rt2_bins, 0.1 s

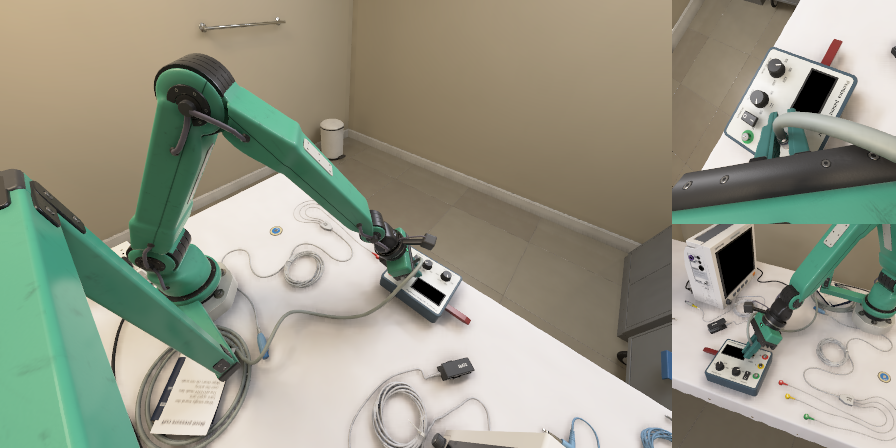R 418 -386 81, 46 -42 -78, -75 -65 -9, 11. Camera 38 -464 588, 50 48 -72, 69 -72 0

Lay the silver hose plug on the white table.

0 121 139 129 126 126 130 255
